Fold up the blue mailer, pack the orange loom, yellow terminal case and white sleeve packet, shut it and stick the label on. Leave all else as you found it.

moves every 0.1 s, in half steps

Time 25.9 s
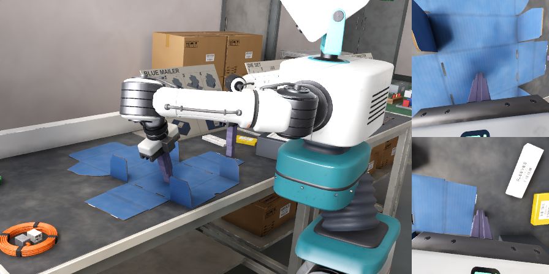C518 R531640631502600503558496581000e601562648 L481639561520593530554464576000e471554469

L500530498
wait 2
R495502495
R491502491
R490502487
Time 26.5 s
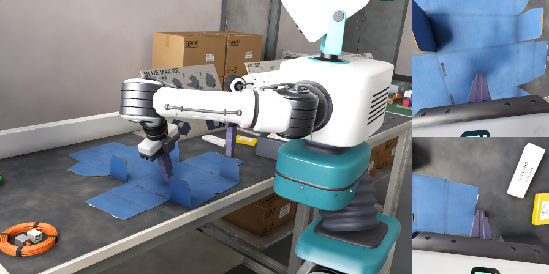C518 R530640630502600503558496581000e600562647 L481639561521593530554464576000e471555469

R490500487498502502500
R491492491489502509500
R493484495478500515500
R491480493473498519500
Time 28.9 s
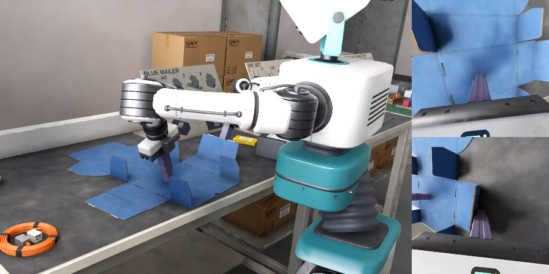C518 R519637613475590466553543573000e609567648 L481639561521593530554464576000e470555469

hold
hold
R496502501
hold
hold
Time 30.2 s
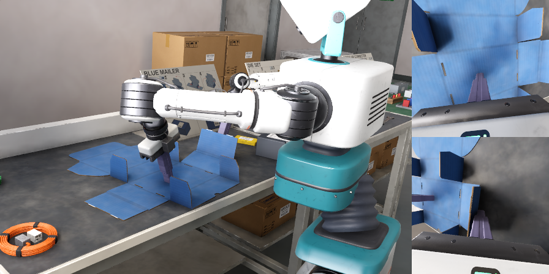C518 R517631612477592468554540574000e605565648 L481639561520593530554464576000e471555469

R470454462507498495500
R465462455507500495500
R462476451509500493500
R458490446509500493500
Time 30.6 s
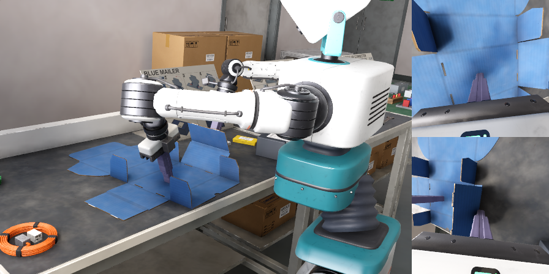C518 R511621604481595475556532577000e594560646 L481639561520593530554464576000e470555469

R458508446507500493500
R465520455505500495500
R496518498500500498500
R531510544496498501500
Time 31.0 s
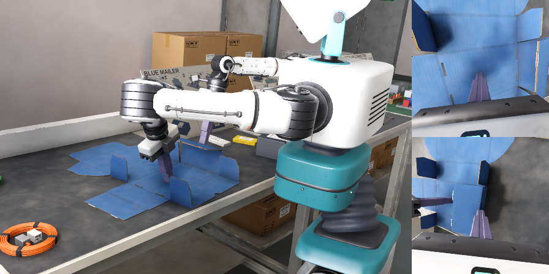C518 R505618596483596478556528578000e585558643 L481639561521593530554463576000e470555469

R546494566494498503500
R546478564494500503500e576488522
R544464564496500503500
R542460564494500503500
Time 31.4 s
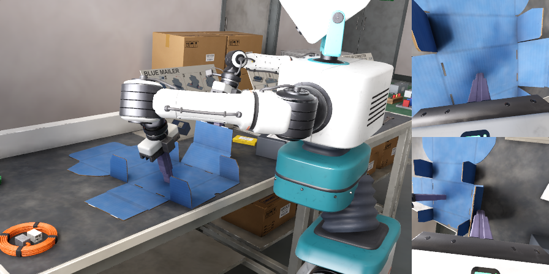C518 R516613610480594473555534577000e601557648 L481639561521593530554463576000e470555469

R532448550494500501500
R520438533496500501500
R508460515
R501490506
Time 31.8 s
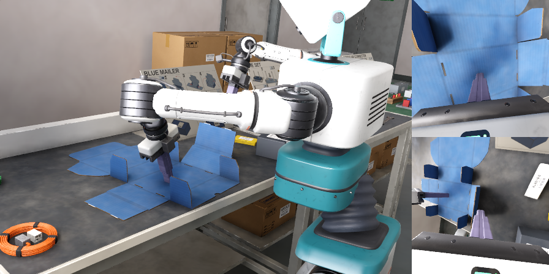C518 R521602617478593470554537575000e609554649 L481639561521593530554464576000e470555469

hold
hold
R498502502
L500522498498500500540
L500484498498500500540
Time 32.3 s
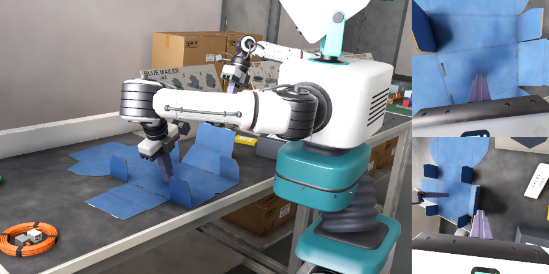C518 R521602618478593470554537576000e609554649 L481639561521593530554464576000e470555469

R493502495498500500500 L500444496498502500540e501468490
R472496464496500503500 L501428490500512504540e502462484
R448494429493500507500 L504440480501524506540e502472484
R436504413491500507500 L507468473499530506540e502484486
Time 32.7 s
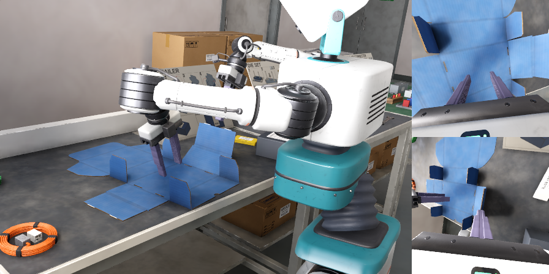C518 R515601610476591467553541574000e603553648 L481626559521594527562466571069e471549467

R439516412491500507500 L508482471499534508528e501490488
R442526414491500507500 L508488469497536510500e501494488
R444534414491500507500 L508488471497536510500e501492490
R444538416491502507500 L508490471499536510500e503488492
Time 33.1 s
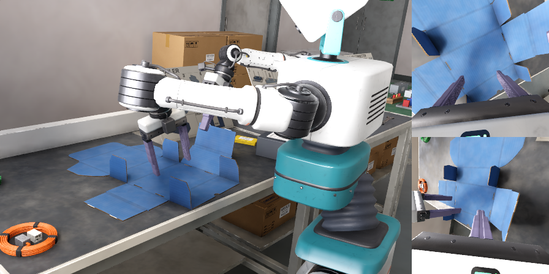C518 R502606590473588461551548572000e590557645 L483623552521596520580471552097e471547464

R446538415491502507500 L508490469499536508500
R446536415493500507500 L508490469497534508500
R446536415493500507500 L506488470497534510500
R446538417491500507500 L506488468497536510500
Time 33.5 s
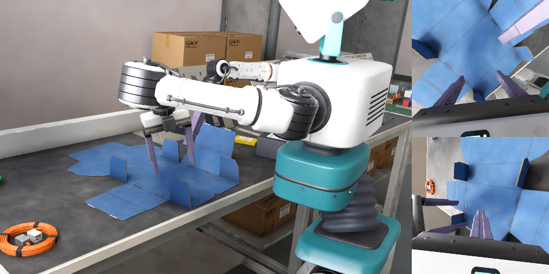C518 R491614571469584456549554568000e576563639 L485620546518597514593478529097e472545462

R446542419493500507500 L508488469499536508500
R449552425495502505500 L508490471499534508500
R456566434 L506490470499534510500
R464582451498500502500e465538459 L506488470497536510500
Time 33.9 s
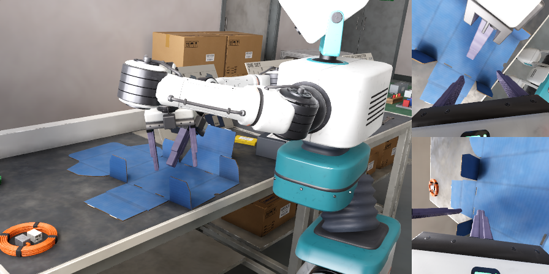C518 R480626554467582453548558566000e564570629 L486618539514599509599485503097e473544458

R472586466 L506488470497536508500
R484566484 L506490470497534508500
R496540498 L506490470499534510500
R501530504 L508488471499536510500
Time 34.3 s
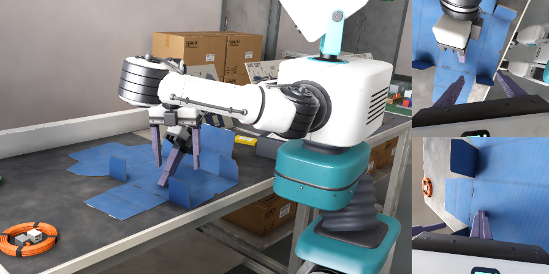C518 R476638549466580452547559565000e561576623 L488615532509600504597492476097e473542455

R503538504 L504488470497536508500e506488485
R503538504 L503490472497536508500e506488485
R503538504 L503496472497534508500e506492487
L503516478499528506500e503504490
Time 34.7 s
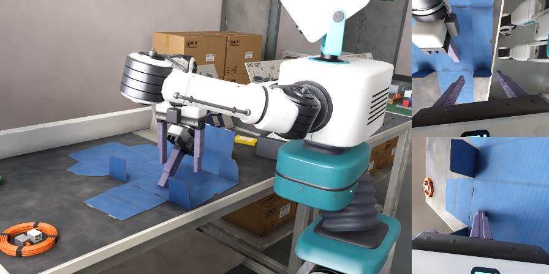C518 R476638549464579451546561565000e561577624 L490612526502600501587498450097e475540452

L503544488499522506500
L502576496500512502500
L500592502
L498572502500500500500
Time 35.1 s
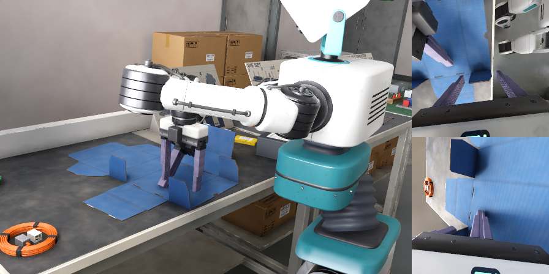C518 R476638549464579451546561565000e561577624 L491627524500600500581500441097e473546452

L498542500
L498518500500500500500
hold
hold
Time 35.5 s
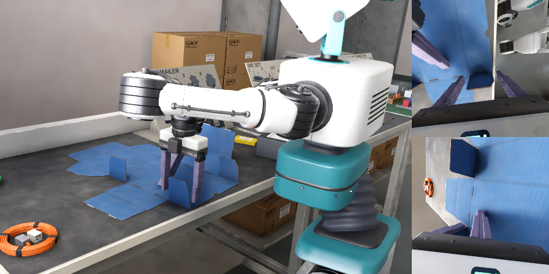C518 R476638549464579451546561565000e561577624 L491632524500600500581500441097e473549453

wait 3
L496502501
L494504501
hold
hold
